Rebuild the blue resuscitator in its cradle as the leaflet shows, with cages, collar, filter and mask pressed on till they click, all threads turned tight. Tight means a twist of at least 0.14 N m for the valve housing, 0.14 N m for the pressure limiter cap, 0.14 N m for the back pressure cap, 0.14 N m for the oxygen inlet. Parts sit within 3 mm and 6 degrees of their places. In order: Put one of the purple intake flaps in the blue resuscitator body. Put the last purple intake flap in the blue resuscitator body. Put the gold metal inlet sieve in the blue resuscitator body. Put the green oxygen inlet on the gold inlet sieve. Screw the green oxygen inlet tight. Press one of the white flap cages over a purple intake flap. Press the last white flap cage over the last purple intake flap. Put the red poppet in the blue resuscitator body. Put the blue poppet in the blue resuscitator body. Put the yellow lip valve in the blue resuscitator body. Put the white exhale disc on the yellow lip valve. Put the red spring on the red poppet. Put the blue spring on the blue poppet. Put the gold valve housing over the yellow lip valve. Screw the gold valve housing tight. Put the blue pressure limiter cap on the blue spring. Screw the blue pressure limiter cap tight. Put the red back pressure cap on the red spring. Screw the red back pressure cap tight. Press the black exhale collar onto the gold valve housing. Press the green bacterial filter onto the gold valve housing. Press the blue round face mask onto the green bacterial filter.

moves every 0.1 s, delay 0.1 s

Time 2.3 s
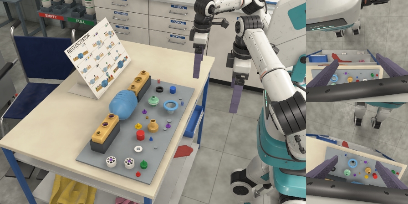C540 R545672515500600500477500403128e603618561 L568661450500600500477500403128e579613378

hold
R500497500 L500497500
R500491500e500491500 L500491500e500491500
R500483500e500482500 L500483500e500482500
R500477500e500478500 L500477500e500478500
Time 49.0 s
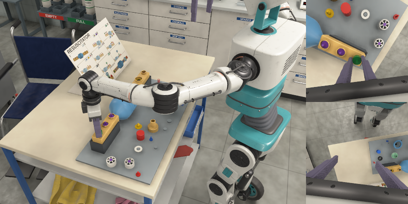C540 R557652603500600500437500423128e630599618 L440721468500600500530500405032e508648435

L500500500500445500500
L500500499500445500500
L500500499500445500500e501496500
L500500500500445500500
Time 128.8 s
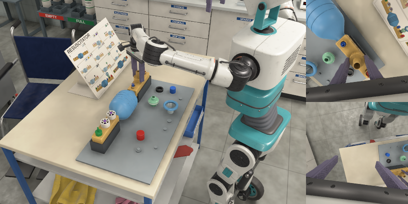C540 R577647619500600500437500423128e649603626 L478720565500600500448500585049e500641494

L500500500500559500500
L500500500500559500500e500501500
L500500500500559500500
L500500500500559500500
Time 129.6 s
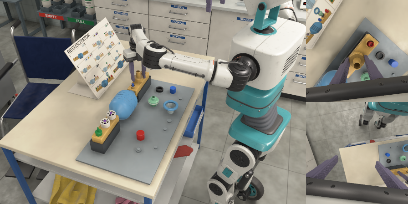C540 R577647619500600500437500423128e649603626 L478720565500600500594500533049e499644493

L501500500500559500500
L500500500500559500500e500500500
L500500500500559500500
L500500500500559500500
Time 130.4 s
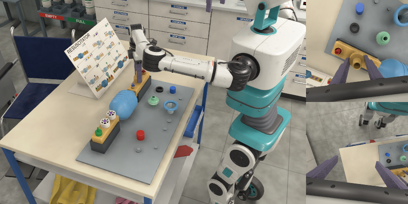C540 R577647619500600500437500423128e649603626 L478720565500600500512500401049e499647493

L500500500500555500510
L500500500500536500509
L500500500500510500500
L500500500500478500500e501495500
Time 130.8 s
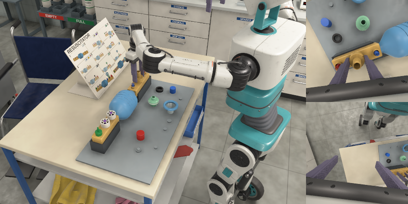C540 R577647619500600500437500423128e649603626 L478720565500600500441500419049e499648493

L500500500500454500500
L500500500500443500500
L500500500500441500500
L500500500500441500500
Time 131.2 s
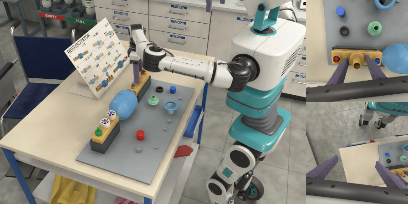C540 R577647619500600500437500423128e648603626 L478720565500600500493500400058e499647493

L500500500500441500500
L500500500501441500500
L500500500501441500500e500494498
L500500500500441500500
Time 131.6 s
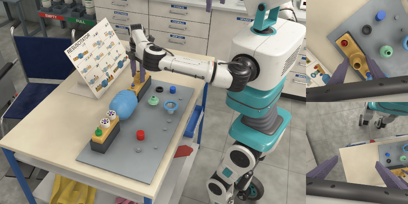C540 R577647619500600500437500423128e648603626 L478720565500600500573500432058e499646493

L500500501500441500500
L500500500500441500500
L500499500500441500500
L501500500500441500500
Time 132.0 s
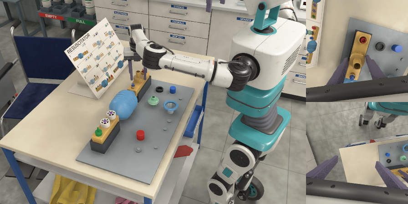C540 R577648619500600500436500423128e649603626 L478720565500600500599500515058e499644493

L501500500500441500500
L500500500500441500500
L499500500500441500500e501494503
L500500500500441500500
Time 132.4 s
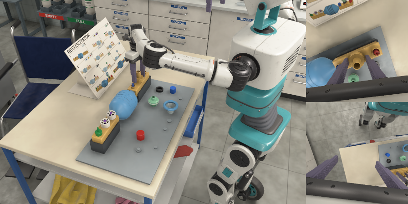C540 R577647619500600500437500423128e649603626 L478720565500600500550500586058e499644493

L500500500500442500500
L500500500500442500500
L500500500500441500500
L500500500500441500500
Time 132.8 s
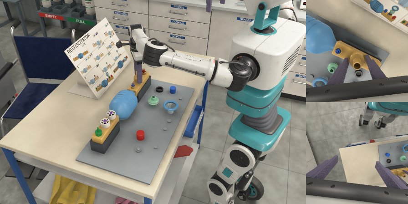C540 R577647619500600500437500423128e649603626 L478720565500600500465500594058e500641493

L500500500500445500487e502492502
L500500500500464500500
L500500500500490500500
L500500500500522500500
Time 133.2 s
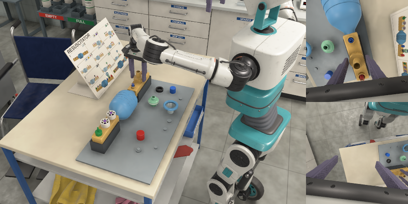C540 R577647619500600500437500423128e649603626 L478720565500600500410500545058e500639494

L500500500500546500500
L500500500500557500500
L500500500499559500495
L500500500499559500500
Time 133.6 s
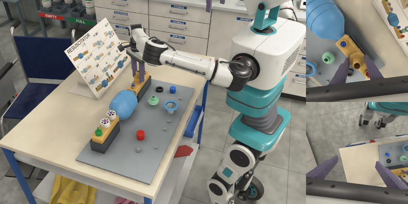C540 R577647619500600500437500423128e649603626 L478720565500600500448500585050e500641493

L500500500500559500500
L500500500500559500500
L500500500500559500500
L500500500500559500500
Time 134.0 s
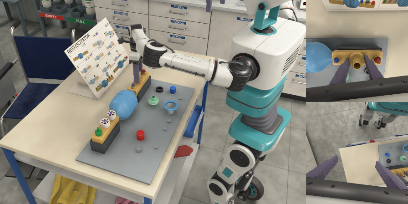C540 R577647619500600500437500423128e649603626 L478720565500600500534500594049e499643493

L500500500499559500500e501499501
L500500500499559500500
L500500500500559500500
L500500500500559500500
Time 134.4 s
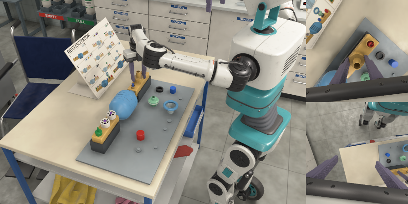C540 R577647619500600500436500423128e649603626 L478720565500600500594500533049e499644493

L500500500500559500500
L500500500500559500500
L500500500500559500500
L500500500500559500500
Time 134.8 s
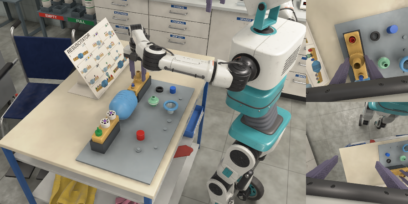C540 R577647619500600500437500423128e648603626 L478720565500600500585500447049e499646493

L500500500500559500500
L500500500500559500500e500499500
L500500500500559500500
L500500500500559500500
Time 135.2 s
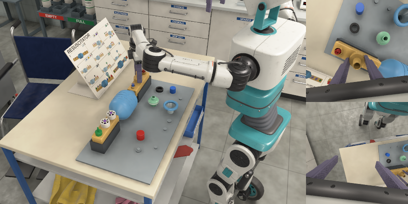C540 R577647619500600500437500423128e649603626 L478720565500600500512500401049e499647493

L500500500500555500500
L500500500500535500500
hold
hold
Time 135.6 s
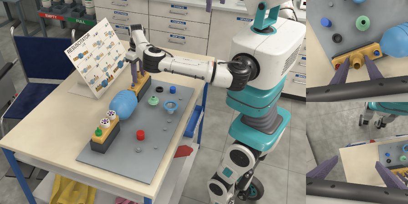C540 R577647619500600500437500423128e649602626 L478721565500600500442500419049e499648493

L500500500500500500500
L500500500500500500510
L500500500500501500509
L500500500500498500500
L500500500500479500500
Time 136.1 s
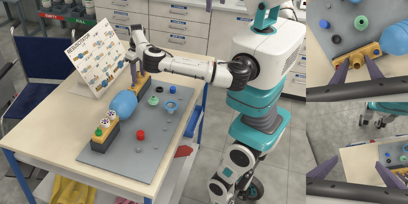C540 R577647619500600500437500423128e649602626 L478721565500600500440500420060e499648493

L500500500500457500500
L500500500500447500500
L500500500500445500500e501494500
L500500500500445500500
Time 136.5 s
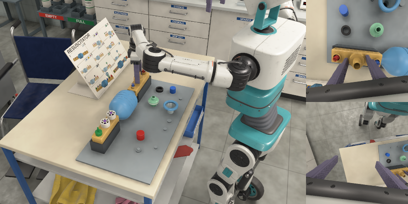C540 R577647619500600500436500423128e649602626 L478721565500600500500500400058e499648493

L500499500500445500500
L500500500500445500500
L500500500500445500500
L500500500500445500500
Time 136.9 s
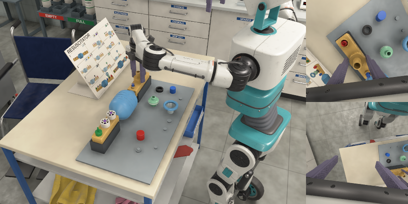C540 R577647619500600500437500423128e648603626 L478721565500600500574500433058e499646493

L500500500500445501500
L500500500500445501500
L500500500500446500500
L500500500501446500500e500495500
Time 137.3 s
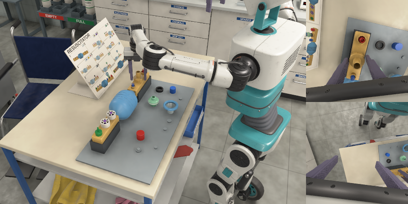C540 R577647619500600500437500423128e648603626 L478721565500600500600500509058e499645493

L500500500500445500500
L500499500500445500500
L500500500500445500500
L500500500500445500500
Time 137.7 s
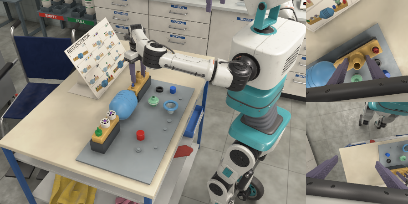C540 R577647619500600500437500423128e649602626 L478720565500600500561500580058e499644493

L500500500500445500500
L500500501500445500500e502493500
L500500500500445500500
L501500500500445500500
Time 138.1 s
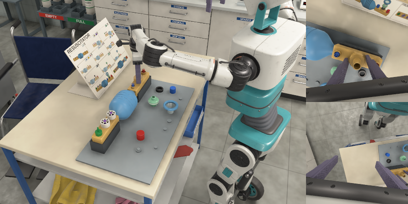C540 R577647619500600500436500423128e649603626 L478720565500600500482500598058e500642493

L500500500500446500500
L500500500500446500500
L500500500500449500487
L500500500499467500500
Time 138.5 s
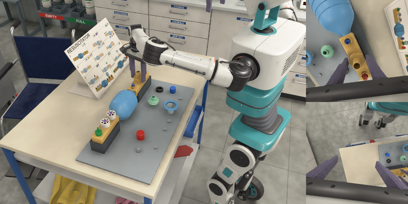C540 R577647619500600500437500423128e649603626 L478721565500600500416500554058e500640494

L500500500499490500500
L500500500500520500500
L500500500500545500500
L500500500500556500500
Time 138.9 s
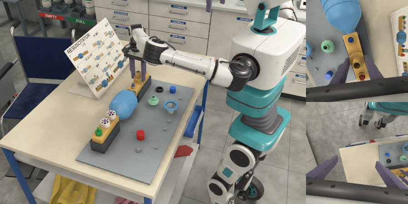C540 R577647619500600500437500423128e649603626 L478720565500600500417500556050e500640494

L500500500500557500495
L500500500500557500500e500500499
L500500500500557500500
L500500500500557500500
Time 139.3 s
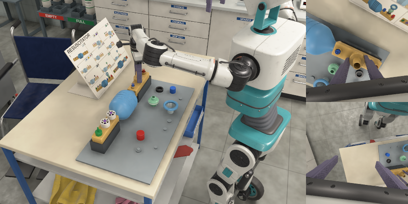C540 R577647619500600500437500423128e649603626 L478720565500600500489500599050e500642494

L500500500500557500500
L500500500500557500500
L500500500500557500500
L500500500500557500500
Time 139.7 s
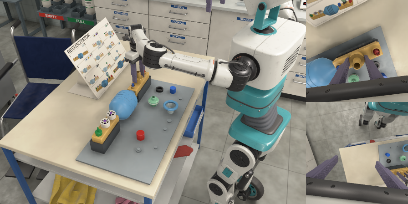C540 R577647619500600500437500423128e649603626 L478721565500600500568500573050e499643493

L500500500499557500500
L500500500499557500500
L500500500500557500500
L500500500500557500500e500500500
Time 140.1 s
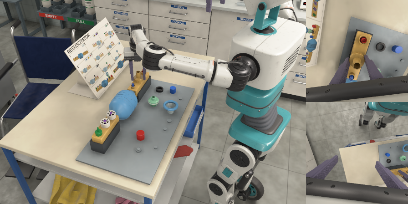C540 R577647619500600500437500423128e649603626 L478721565500600500600500495050e499645493

L500500500500557500500
L500500500500557500500
L500500500500557500500
L501500500500557500500
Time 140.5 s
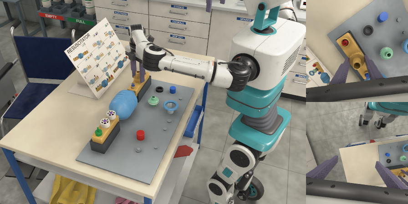C540 R577647619500600500437500423128e649603626 L478721565500600500562500421049e499646493

L501500500500557500500
L500500500500556500500
L500500500500553500500
L500500500500543500500e500498501
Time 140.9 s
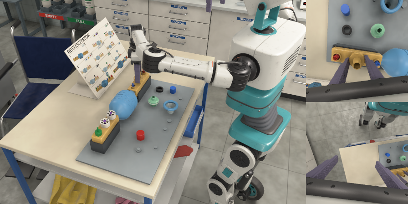C540 R577647619500600500437500423128e648603626 L478721565500600500483500401051e499648492

L500500500500531500500
L500500500500517500494
L500500500500507500500
hold
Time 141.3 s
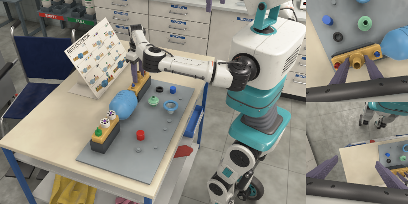C540 R577647619500600500437500423128e649603626 L478721565500600500449500414050e499648492

hold
hold
hold
L500500500500502500510
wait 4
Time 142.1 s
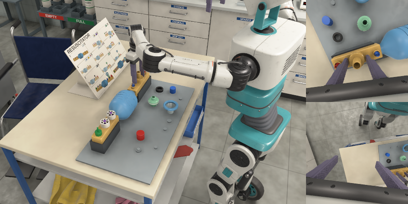C540 R577647619500600500437500423128e649603626 L478721565500600500448500415060e499648493

hold
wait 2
L500488500
L500474500
L500462500
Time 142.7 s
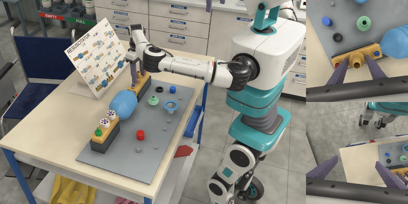C540 R577647619500600500437500423128e649603626 L478719565500600500447500415060e499647492

L503460500500498500500
L515469501500487500500
L528483502500475500487
L538502502499463500500
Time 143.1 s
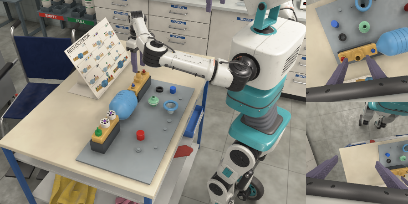C540 R577647619500600500437500423128e649603626 L481703565500600501455500411060e500640492

L545518502500455499500
L547528502500452499500e499503497
L545531502500452499500e500503502
L544534502500451499500e500506506
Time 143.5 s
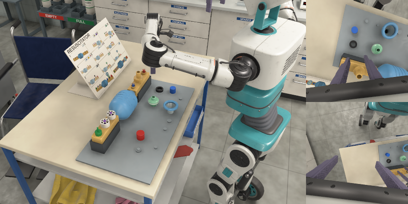C540 R577647619500600500437500423128e649603626 L499709565499600500515500401047e499639490

L542536502500451499500e500508508
L536535502501451500500
L530532502501453500500
L521527501500461499500
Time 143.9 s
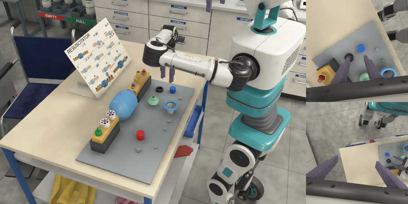C540 R577647619500600500437500423128e649602626 L517724566499600500578500437047e500642494

L511520500500470499500
L505511500501483500500
L501503500
hold
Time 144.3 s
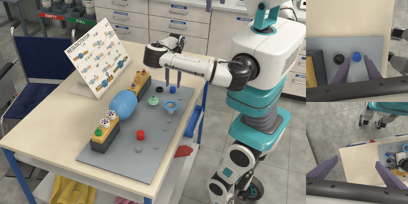C540 R577647619500600500437500423128e649602626 L523733566500600500597500477047e500646497

hold
L500508500
L500516500
L500516500
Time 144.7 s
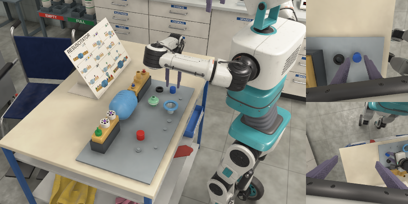C540 R577647619500600500437500423128e649602626 L523734566500600500597500478047e500647497

L499511501
hold
L500501500
L500500500500500500478
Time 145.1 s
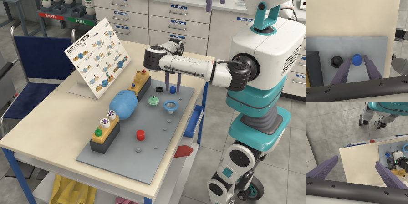C540 R577647619500600500437500423128e649602626 L523740566500600500597500478047e500650498

hold
hold
hold
hold
hold
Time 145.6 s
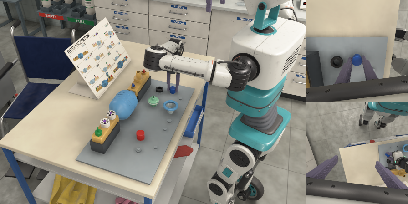C540 R577647619500600500437500423128e649602626 L523740566500600500597500478032e500650498

hold
L500500500500500500491
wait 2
L500487500
L499474500500497500500
L495470498500486500500e500480492
L488471495500472500500
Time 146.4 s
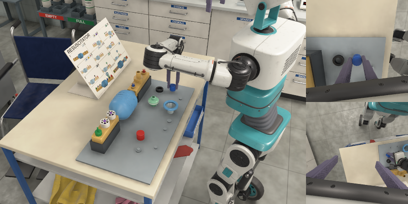C540 R577647619500600500437500423128e649602626 L523734566500600500598500479032e500647497

L480472492500459499500
L472474490499451499500
L468477489499448500500
L466480488500447500500
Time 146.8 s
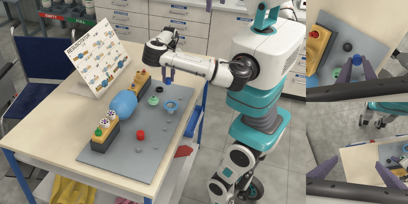C540 R577647619500600500437500423128e649603626 L515722563501600500593499536032e499640491

L465482487500446500500e500489483
L464484487499447500500e501489487
L464486487499447501500e501492489
L463488486500447501500e501494489
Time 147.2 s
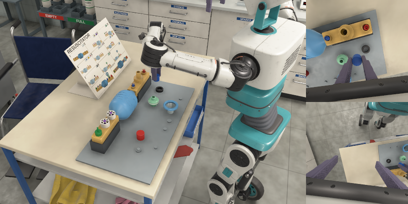C540 R577647619500600500437500423128e649602626 L499713558501600500539499592032e499636483

L463489486500447500500e501495491
L462491487500447500500e501496495
L465496488499447501500
L469500489499448501500
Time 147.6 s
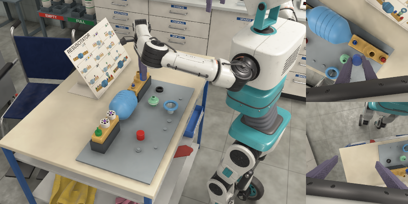C540 R577647619500600500437500423128e649603626 L483709552501600500460500591032e499633479

L478504492500457500500
L487507495500468500500
L494506497500482501500
L498502499
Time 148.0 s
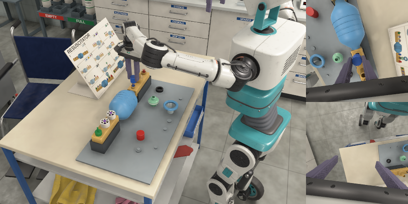C540 R577647619500600500437500423128e648603626 L472710549501600500412501548032e499634479

hold
hold
L500505501
L500510501
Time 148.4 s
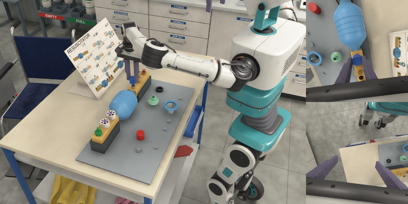C540 R577647619500600500437500423128e648603626 L472711548500600500410500543032e499634479

L500512501
L501511500
L500509500
L500507500
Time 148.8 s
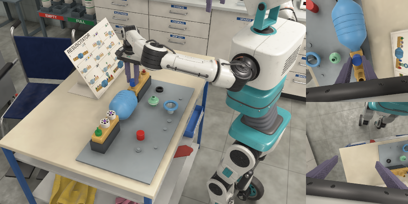C540 R577647619500600500437500423128e648603626 L472715549500600500410500544032e499636479

L500506500
L500506500500504500500
L500504500500524500500
L500502500500546500500
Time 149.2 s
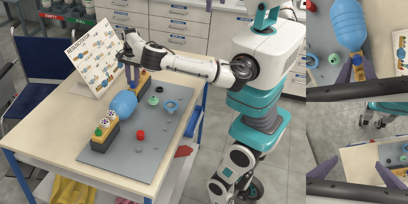C540 R577647619500600500437500423128e648603626 L472718549500600500411500546032e498637479

L500502500500556500500e499503500
L500502500500558500500
L500502500500559500500
L500502500500559500500
